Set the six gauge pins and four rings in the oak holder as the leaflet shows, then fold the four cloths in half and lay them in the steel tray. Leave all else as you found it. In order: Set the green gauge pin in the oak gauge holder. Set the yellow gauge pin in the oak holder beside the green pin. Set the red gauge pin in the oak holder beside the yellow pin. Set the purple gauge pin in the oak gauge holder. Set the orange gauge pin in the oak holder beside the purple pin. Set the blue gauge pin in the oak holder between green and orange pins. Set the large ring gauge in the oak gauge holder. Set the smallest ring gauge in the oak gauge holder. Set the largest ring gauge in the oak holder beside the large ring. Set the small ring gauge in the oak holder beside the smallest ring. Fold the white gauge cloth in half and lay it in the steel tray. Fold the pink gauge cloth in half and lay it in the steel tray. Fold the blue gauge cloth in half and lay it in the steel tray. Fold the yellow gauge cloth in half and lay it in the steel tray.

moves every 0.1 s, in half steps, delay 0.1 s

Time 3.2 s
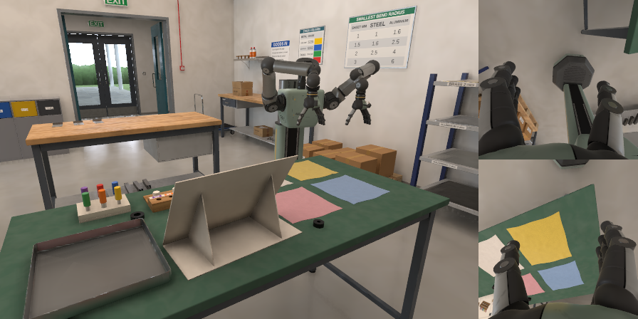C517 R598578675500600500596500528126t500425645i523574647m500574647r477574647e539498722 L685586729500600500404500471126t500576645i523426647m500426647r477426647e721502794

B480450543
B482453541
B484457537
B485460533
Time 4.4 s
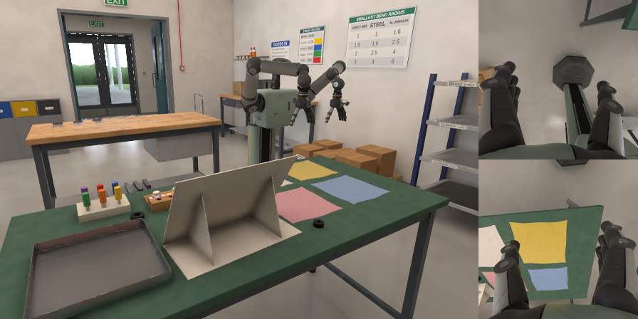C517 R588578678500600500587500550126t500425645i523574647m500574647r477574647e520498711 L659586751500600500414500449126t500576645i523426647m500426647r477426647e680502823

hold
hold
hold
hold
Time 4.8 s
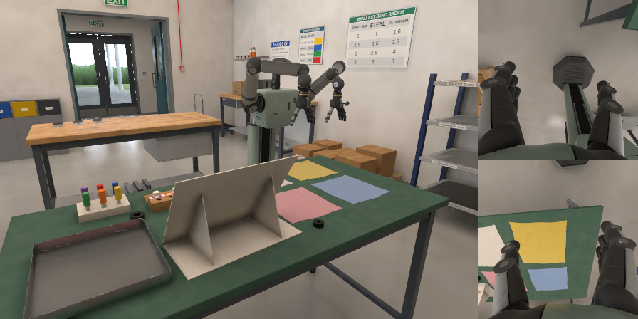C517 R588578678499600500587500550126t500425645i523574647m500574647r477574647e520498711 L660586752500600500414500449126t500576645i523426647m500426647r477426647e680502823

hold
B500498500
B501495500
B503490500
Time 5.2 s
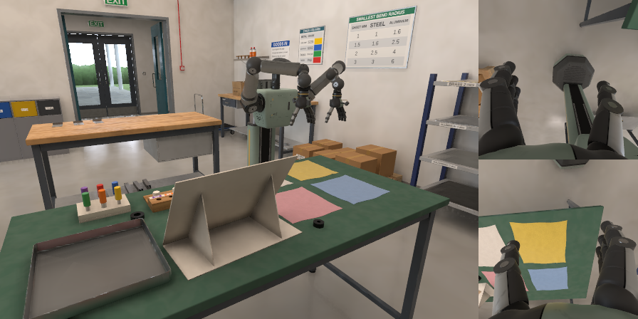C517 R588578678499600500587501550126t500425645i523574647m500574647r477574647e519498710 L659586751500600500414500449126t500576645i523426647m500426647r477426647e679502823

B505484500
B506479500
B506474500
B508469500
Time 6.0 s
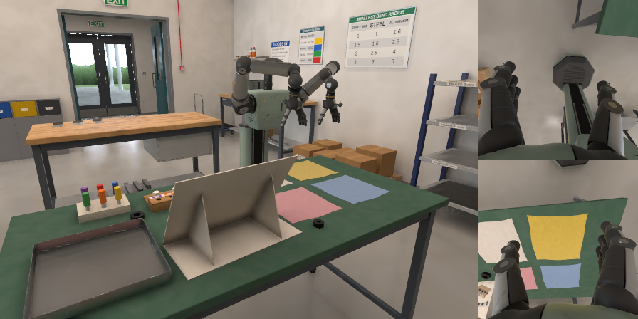C517 R571578661499600500587501550126t500425645i523574647m500574647r477574647e504498695 L642586734500600500414500449126t500576645i523426647m500426647r477426647e664502808

B513449501
B514446500
B515443500
B516440500
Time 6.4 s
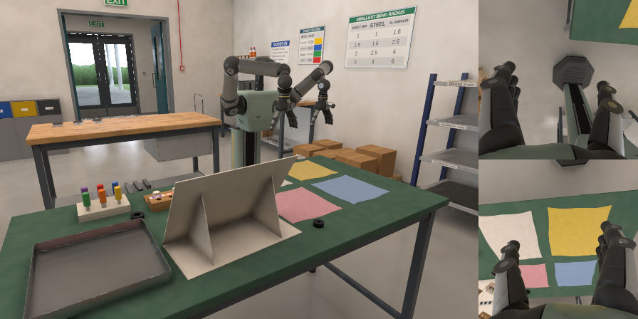C517 R554578644500600500587500550126t500425645i523574647m500574647r477574647e488498679 L625586717500600500414500449126t500576645i523426647m500426647r477426647e647502792

B516438501
B517435500
B517433500
B518432500
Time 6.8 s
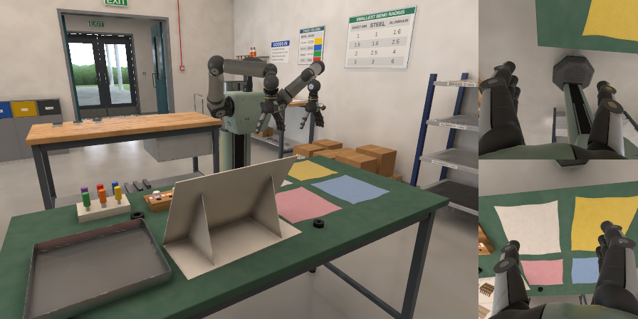C517 R534578624499600500587501550126t500425645i523574647m500574647r477574647e468498658 L605586697500600500414500449126t500576645i523426647m500426647r477426647e627502772

B518431501
B518431501
B519429500
B519430500
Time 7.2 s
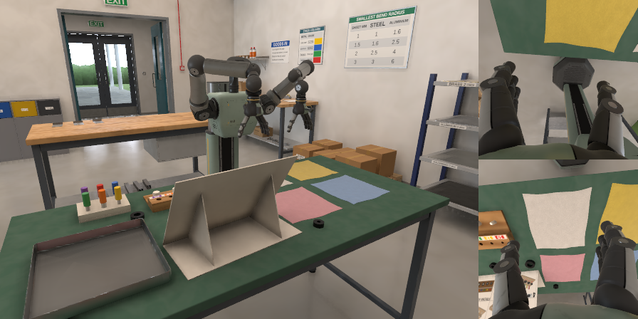C517 R511578601500600500587500550126t500425645i523574647m500574647r477574647e445498636 L582586675500600500414500449126t500576645i523426647m500426647r477426647e605502749

B518430500
B518429501
B518432501
B518431500
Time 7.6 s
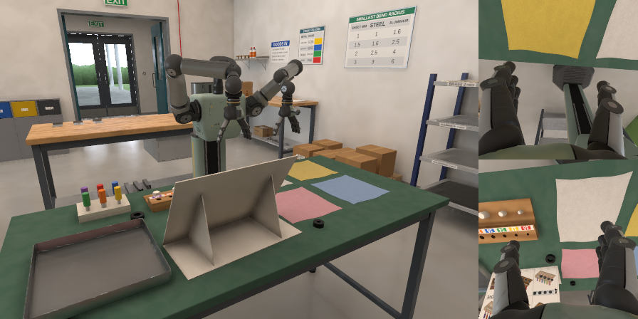C517 R488578578500600500587500550126t500425645i523574647m500574647r477574647e423498613 L559586652500600500414500449126t500576645i523426647m500426647r477426647e582502727

B517434500
B517435500
B517438500
B516441500
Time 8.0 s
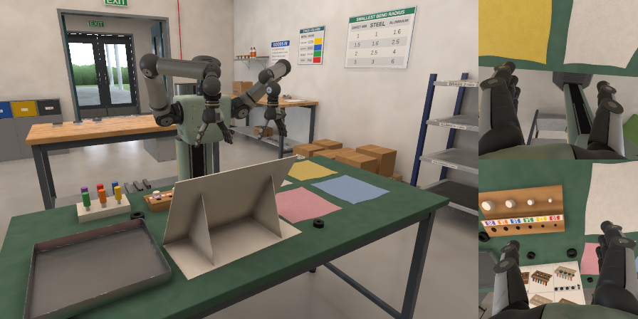C517 R467578557500600500587500550126t500425645i523574647m500574647r477574647e401498591 L538586631500600500414500449126t500576645i523426647m500426647r477426647e560502705

B515443501
B514445501
B513449500
B512454500
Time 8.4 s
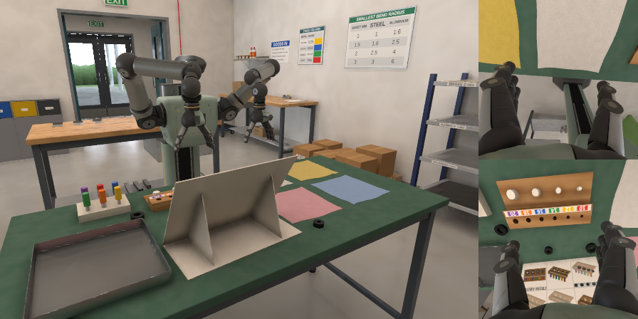C517 R449578539500600500586500550126t500425645i523574647m500574647r477574647e383498573 L520586612500600500414500449126t500576645i523426647m500426647r477426647e542502687

B511459500
B510462500
B509466500
B507471501
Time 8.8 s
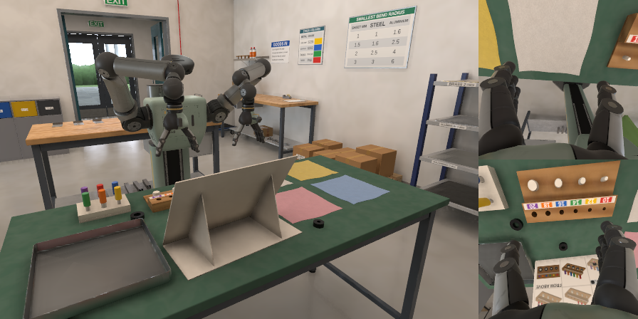C517 R436578526500600500586500550126t500425645i523574647m500574647r477574647e369498559 L507586599500600500414500449126t500576645i523426647m500426647r477426647e528502673

B506476500
B505480500
B504485500
B503490500
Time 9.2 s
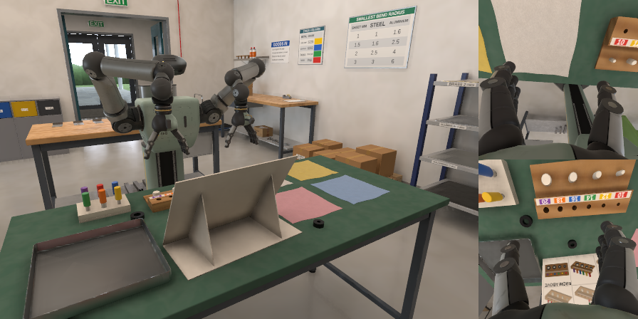C517 R429578518500600500586500550126t500425645i523574647m500574647r477574647e361498550 L499586592500600500414500449126t500576645i523426647m500426647r477426647e520502664

hold
hold
hold
hold
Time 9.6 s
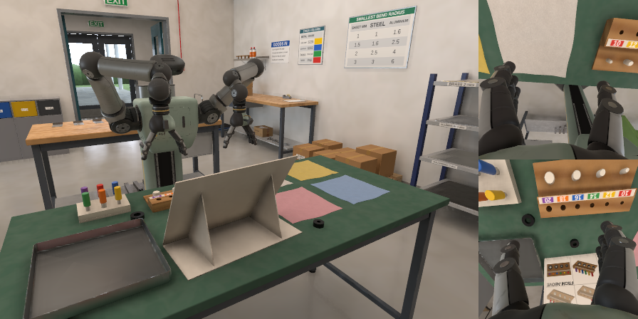C517 R428578517500600500586500550126t500425645i523574647m500574647r477574647e359498548 L498586590500600500414500449126t500576645i523426647m500426647r477426647e518502662

hold
hold
hold
Rr500506498
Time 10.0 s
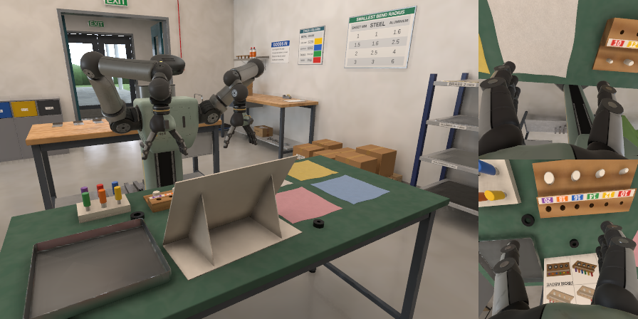C517 R428578517500600500586500550126t500425645i523574647m500574647r477574647e359498548 L498586590500600500414500449126t500576645i523426647m500426647r477426647e518502663

Rr500516492
Rr500516492
Rr500522486
Rr500516488
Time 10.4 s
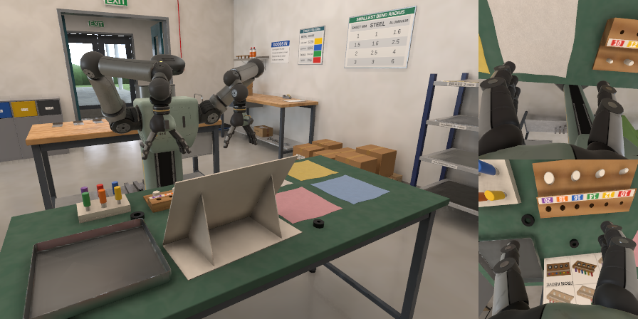C517 R428578517500600500586500550126t500425645i523574647m500574647r477589640e359498548 L498586591500600500414500449126t500576645i523426647m500426647r477426647e518502662

Rr500509493
Rr500504496
hold
Rt500502500i500498500m500498500
R494498500500498500500t500503501i500498501m500498501r500503497
R487500499500496500500t500510503i500493502m500493502r500501499
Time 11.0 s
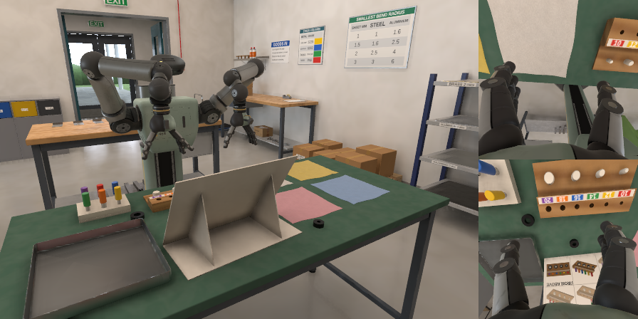C517 R428578517500600500586500550126t500426645i523572647m500572647r477598633e359498548 L498586591500600500414500449126t500576645i523426647m500426647r477426647e518502662

R477502498500492500500t500502500i500498500m500498500r500504496
R467502495500488500500t500502500i500499500m500499500r500504496
R460504492500486500500t500509502i500493502m500493502r500502498
R456504490500484500500t500500499i500500499m500500499r500505496
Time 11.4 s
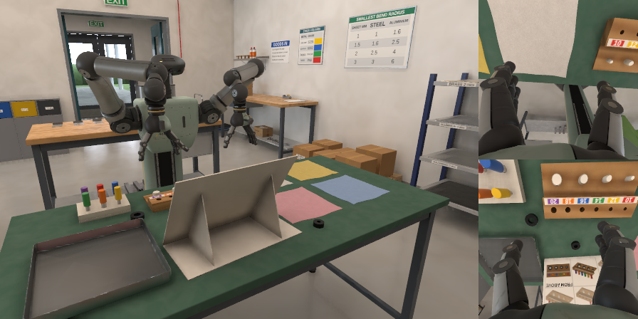C517 R422578516500600500583500556121t500430646i523569648m500569648r477598633e355498548 L498586591500600500414500449126t500576645i523426647m500426647r477426647e518502662

R447506488500480500500t500501498i500499498m500499498
R442508487500476500500t500500498i500500498m500500498
R438508486500474500500i500498499m500498499
R431508484500472500500t500503500i500496500m500496500e452500507
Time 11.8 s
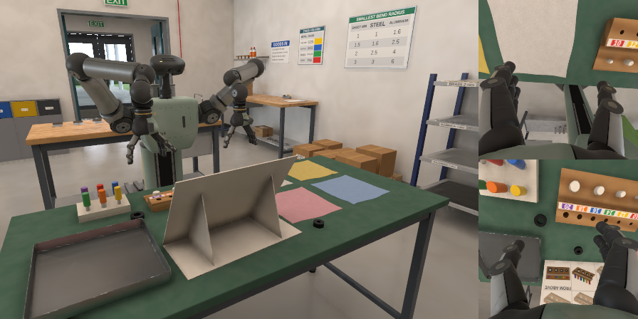C517 R411580513500600500572500569115t500433645i523566647m500566647r477601631e346499548 L498586591500600500414500449126t500576645i523426647m500426647r477426647e518502662

R429508483498470501500t500504500i500495500m500495500e451500510
R429508484498470501500i500495500m500495500e453506509
R427510485500468500500i500496500m500496500e453508509
R427512483500466500500t500504500i500495500m500495500
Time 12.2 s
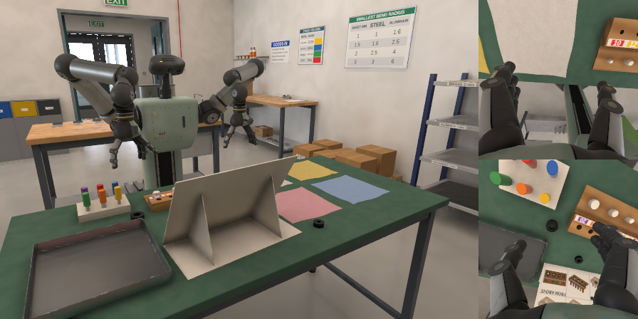C517 R395582509500600500554500584106t500437646i523560647m500560647r477602630e334500550 L498586591500600500414500449126t500576645i523426647m500426647r477426647e518502662

R427512483500466500500t500507499i500495500m500495500
R429512483500466500500t500504499i500495500m500495500e456520500
R431512484498464501500t500505500i500495500m500495500e455530494
R431512484499464502500i500495500m500495500e454536492
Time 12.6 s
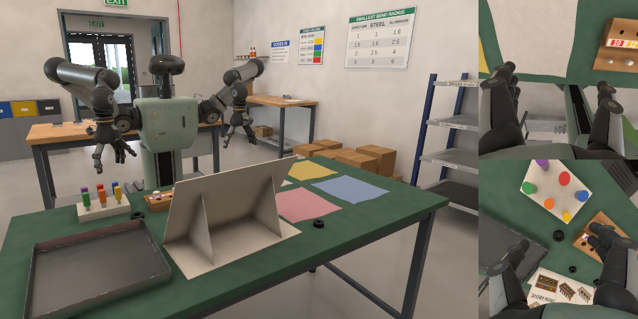C517 R380585505501600500530500595095t500442645i523555647m500555647r477602630e322503551 L498586590500600500414500449126t500576645i523426647m500426647r477426647e518502662

R436512487501464502500t500502500i500495500m500495500e460536492
R447512490500468500500t500504500i500495500m500495500e467532495
R469508492498478501500i500495500m500495500e482520497
R491502498t500504500
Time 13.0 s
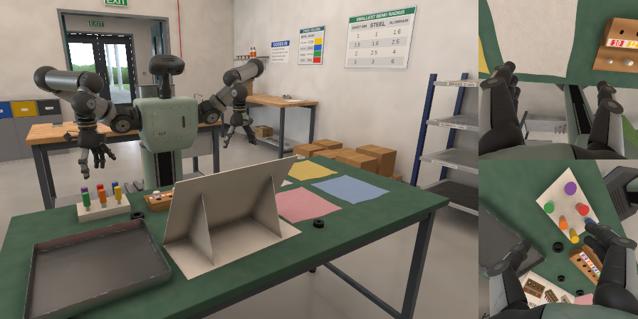C517 R367589502501600500505500600086t500445645i523549647m500549647r477602630e312511550 L498586590500600500414500449126t500576645i523426647m500426647r477426647e518502662

Rt500504500
Rt500504500
Rt500504500
Rt500506500i500495500m500495500r500499500
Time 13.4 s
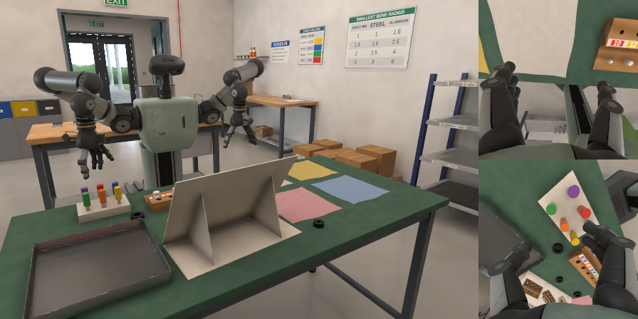C517 R366589501500600500503500600080t500449645i523547647m500547647r477602630e311512550 L498586590500600500414500449126t500576645i523426647m500426647r477426647e518502662

Rt500511500i500490500m500490500r500497503
Rt500501500i500501500m500501500r500502498
Ri500504500m500504500
R499496504
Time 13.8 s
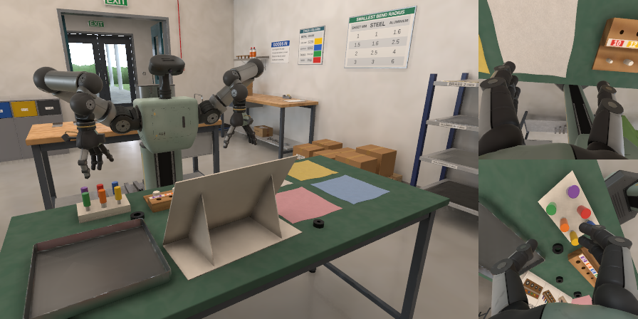C517 R366589501500600500503500600069t500455645i523542647m500542647r477600631e311512550 L498586590500600500414500449126t500576645i523426647m500426647r477426647e518502662

hold
R501498504
hold
hold
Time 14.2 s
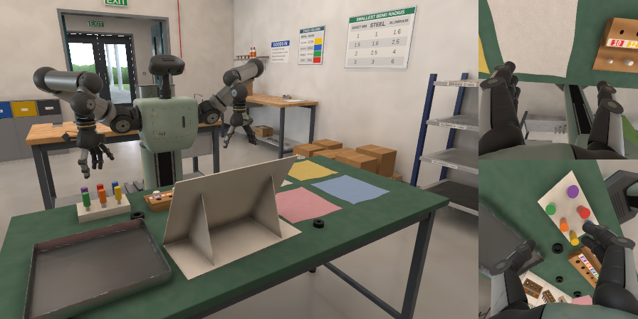C517 R366589502500600500503500600076t500453645i523546647m500546647r477603629e311512550 L498586590500600500414500449126t500576645i523426647m500426647r477426647e518502662

R499498502
hold
Re501496496 Le505494495
Re500492494 Le506490492
R501500502e500490492 Le506490492
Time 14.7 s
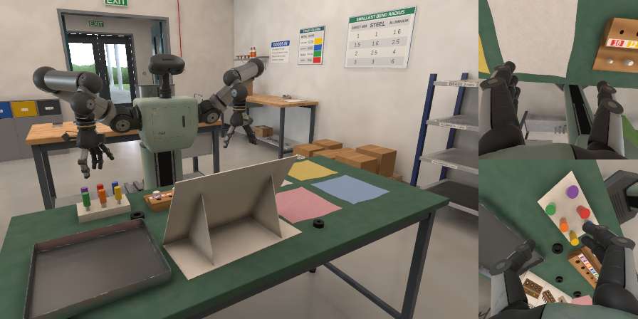C517 R366589502500600500503500600076t500453645i523546647m500546647r477603629e311512550 L498586590500600500414500449126t500576645i523426647m500426647r477426647e518502662

Re500492492 L499502504e506490492
Re498488492 Le506486492
Re498486492 Le507484490
Re499486490 Le509484489
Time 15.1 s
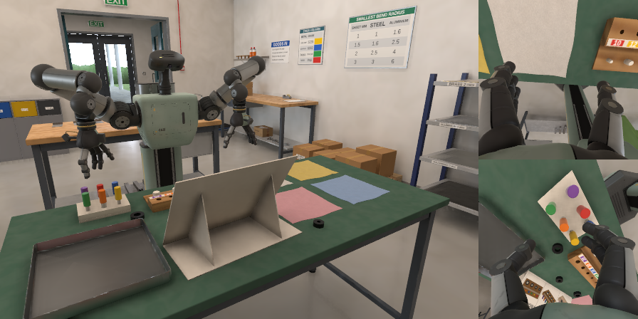C517 R366589502500600500503500600076t500453645i523546647m500546647r477603629e310509549 L498586591500600500414500449126t500576645i523426647m500426647r477426647e520499661

Re499484490 Le509482487
Re499482488 Le511480487
R499500502e499482488 L501502502e510478485
Re499480488 Le510476485
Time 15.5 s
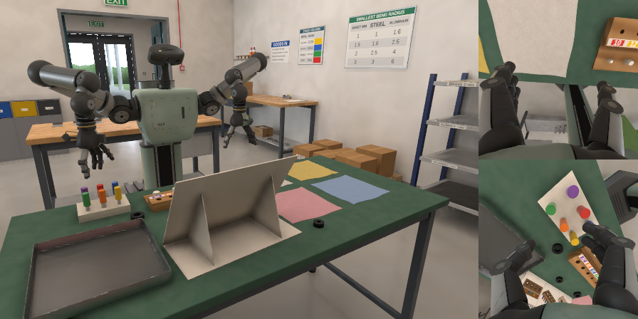C517 R366589502500600500503500600076t500453645i523546647m500546647r477603629e309506547 L498586591500600500414500449126t500576645i523426647m500426647r477426647e522495659

Re499478488 L499500502e510476485
Re501478487 Le510476485
Re501480487 Le510478483
Re501478487 Le510478483
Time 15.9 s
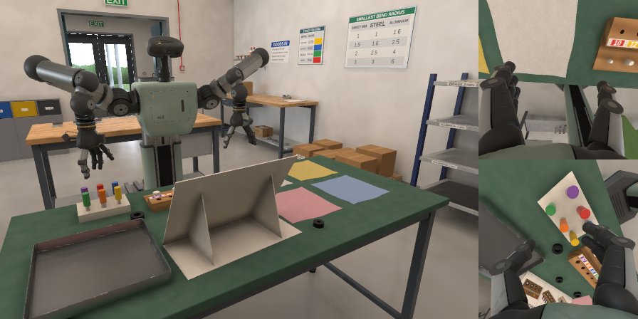C517 R366589502500600500503500600076t500453645i523546647m500546647r477603629e308501545 L498586590500600500414500449126t500576645i523426647m500426647r477426647e524489656

Re503478487 Le510478483
Re503478487 Le510478483
R501498502e505476488 Le507476481
Re505478488 Le507478481
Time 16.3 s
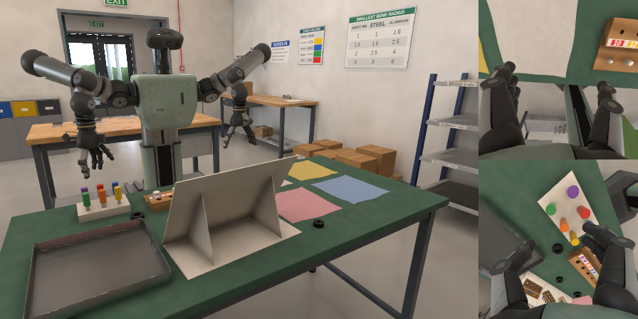C517 R366589502500600500503500600076t500453645i523546647m500546647r477603629e308497542 L498586590500600500414500449126t500576645i523426647m500426647r477426647e526484653

Re505478488 Le507480481
Re505476488 L499498504e507480481
Re505476488 Le507480481
Re507476488 Le507480479
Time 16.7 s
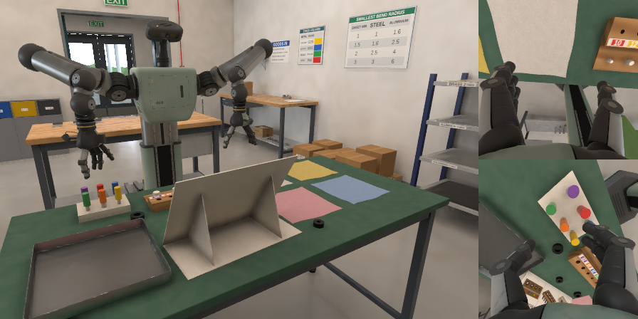C517 R366589501500600500503500600076t500453645i523546647m500546647r477603629e309492540 L498586590500600500414500449126t500576645i523426647m500426647r477426647e528479649

Re507474488 Le505480480
Re509474489 Le505480480
Re509476489 L501498502e505482480
R501496502e509478489 Le503484482
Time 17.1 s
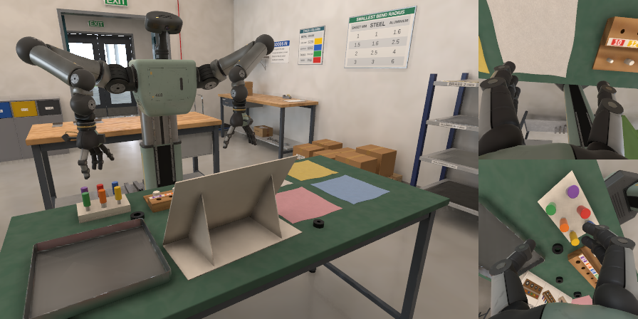C517 R366589501500600500503500600076t500453645i523546647m500546647r477603629e310486538 L498586590500600500414500449126t500576645i523426647m500426647r477426647e529475645

Re508482492 Le504486484
Re506486492 Le503490487
Re507488494 Le502492491
Re507490494 Le500494492
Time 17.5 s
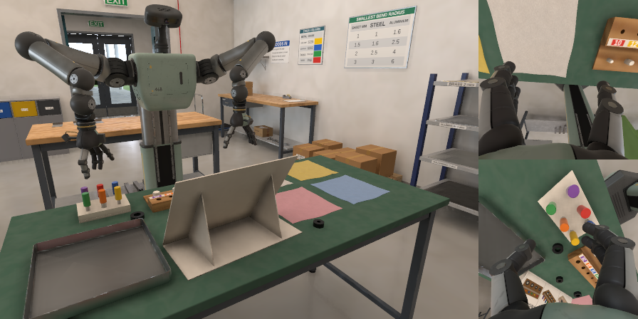C517 R366589501500600500503500600076t500453645i523546647m500546647r477603629e311482536 L498586590500600500414500449126t500576645i523426647m500426647r477426647e530471642

L499496502
R501496504e505494496 Le500496494
Re505494496
hold
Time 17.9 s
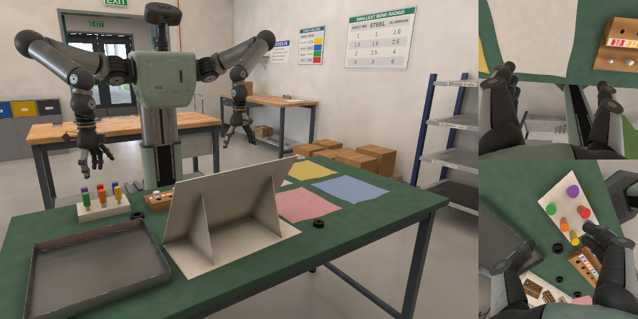C517 R366589501500600500503500600076t500453645i523546647m500546647r477603629e311481536 L498586590500600500414500449126t500576645i523426647m500426647r477426647e530470641

hold
hold
R499498502500496500500t500502500i500498500m500498500
R494502502500492500500t500504500i500497500m500497500r500499501e496510499
R492508500500486500500t500501500i500499500m500499500e489522499
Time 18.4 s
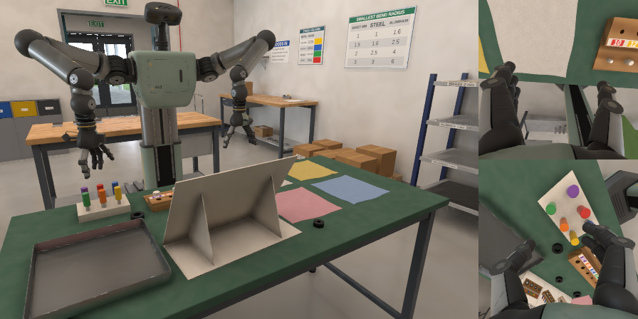C517 R366589502500600500502500600075t500453645i523546647m500546647r477603629e311480536 L498586590500600500414500449126t500576645i523426647m500426647r477426647e530470641

R489512499500482500500t500503500i500496500m500496500e491530496
R485516498500476500500i500498500m500498500e489526499
R485520498500472500500t500508500i500493500m500493500r500496503e491526498
R485522498500470500500t500501500i500499500m500499500r500501499e488526501
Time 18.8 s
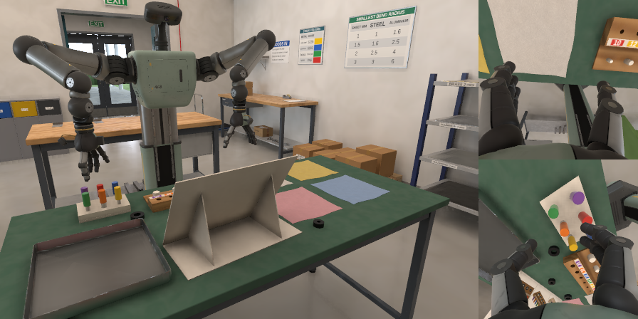C517 R363593501500600500485500599069t500456645i523542647m500542647r477602630e307488536 L498586590500600500414500449126t500576645i523426647m500426647r477426647e530470641

R483520499500470500500t500503500i500496500m500496500e492526500
R483518499500470500500t500504500i500495500m500495500e492528500
R485518498498472499500t500505500i500496500m500496500r500499500e490522503
R487518497498476499500t500501500i500499500m500499500r500501500e494522502
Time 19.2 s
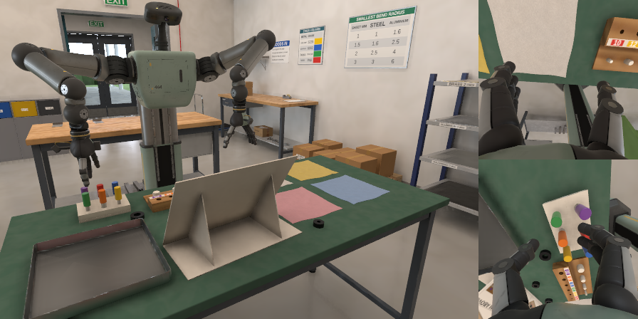C517 R360597500500600501465499594061t500459645i523538647m500538647r477602629e305492536 L498586590500600500414500449126t500576645i523426647m500426647r477426647e530470641

R487514499500478500500t500503500i500497500m500497500e494520502
R492510500500484500500t500505500i500495500m500495500e501516498
R496506501500490500500e501512498
Rt500504499r500499501e503504497
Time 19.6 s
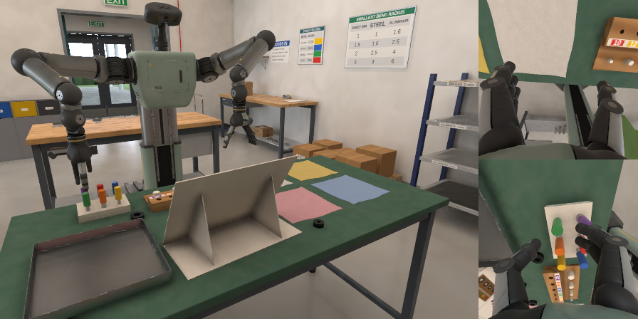C517 R358601499501600500450500587054t500463645i523535647m500535647r477603629e303497537 L498586590500600500414500449126t500576645i523426647m500426647r477426647e530470641

Rt500512497i500491498m500491498r500496504 L501500504
Rt500503500i500498500m500498500r500500501
Rt500499500i500501500m500501500
Rt500496501i500503501m500503501
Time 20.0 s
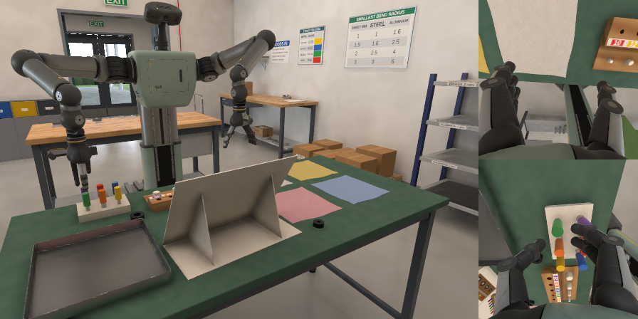C517 R358601499501600500449500586039t500471644i523528646m500528646r477602630e303497537 L498586590500600500414500449126t500576645i523426647m500426647r477426647e530470641

R499498502
Rr500502498
hold
hold
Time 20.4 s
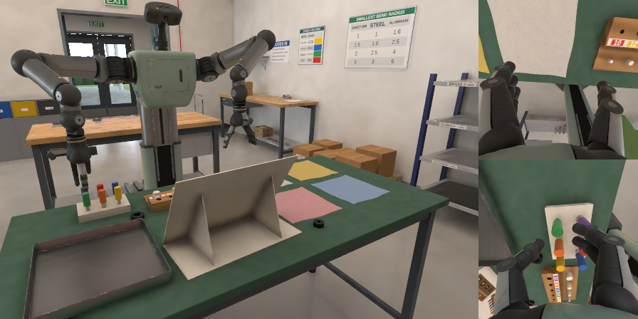C517 R357601499501600500449500586045t500468645i523531647m500531647r477601631e303497537 L498586590500600500414500449126t500576645i523426647m500426647r477426647e530470641

R501498504498496501500t500501500
R501498504498490501500t500501500r500502498
R499500502500484500500t500504499i500497499m500497499r500501499
R499502502500478500500t500501500i500498500m500498500r500502498
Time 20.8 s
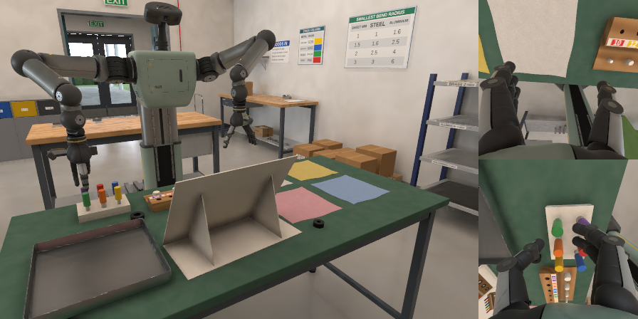C517 R357601499500600500445500583045t500468645i523531647m500531647r477601631e303497537 L498586590500600500414500449126t500576645i523426647m500426647r477426647e530470641

R499502504500472500500t500503500i500498500m500498500r500502498
R499502504500466500500t500506499i500495499m500495499r500499500
R499504504498464501500t500501500i500499500m500499500r500502498
R499506502498464501500i500499500m500499500
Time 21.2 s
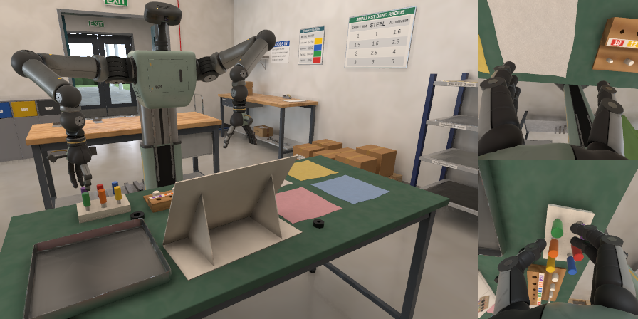C517 R357602499501600500427500568037t500472644i523527646m500527646r477598633e303497537 L498586590500600500414500449126t500576645i523426647m500426647r477426647e530470641

R501506502500466500500r500506494e503512497
R501504502500466500500i500501500m500501500r500504496
R499504502499470502500t500503500i500498500m500498500r500503497
R501506502498476501500t500500501i500499500m500499500r500504497
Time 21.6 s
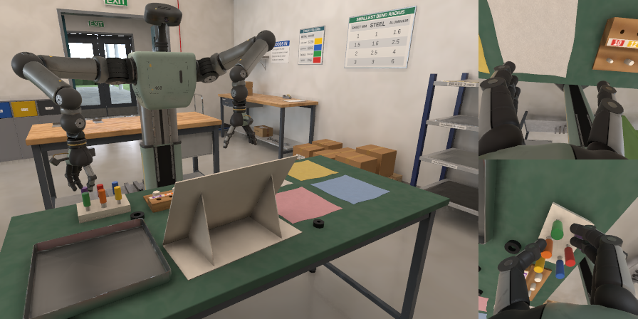C517 R357604499500600500412500547038t500471644i523527646m500527646r477599633e303499537 L498586590500600500414500449126t500576645i523426647m500426647r477426647e530470642

R501508504500482500500t500502500i500498500m500498500
R499508504500490500500t500500501i500500501m500500501
R499510502
R499512502
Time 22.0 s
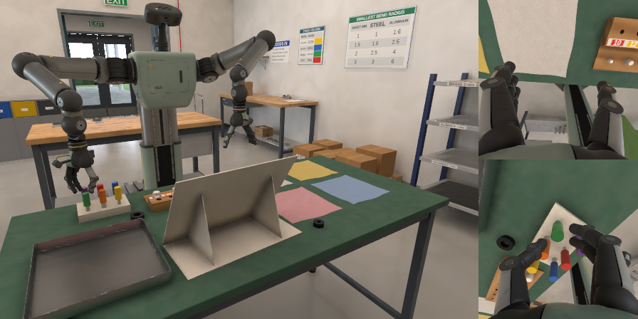C517 R357606500500600500407500536036t500473645i523526647m500526647r477602630e304499537 L498586590500600500414500449126t500576645i523426647m500426647r477426647e530470642

R501516502500500500500e507516494
R501518504t500500499
R499520504i500500499m500500499
R501518502
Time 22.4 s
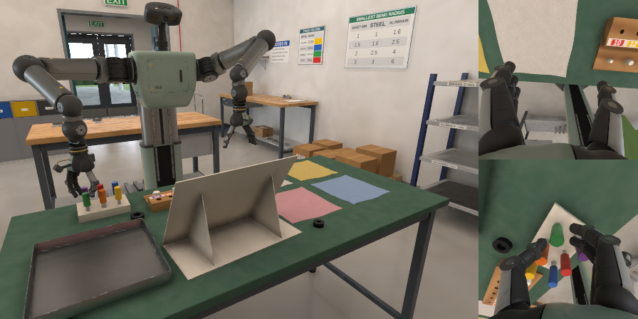C517 R357610500500600500407500536036t500473645i523526647m500526647r477603629e304502536 L498586590500600500414500449126t500576645i523426647m500426647r477426647e530470642

R501512502
R501506502
R501502502
hold
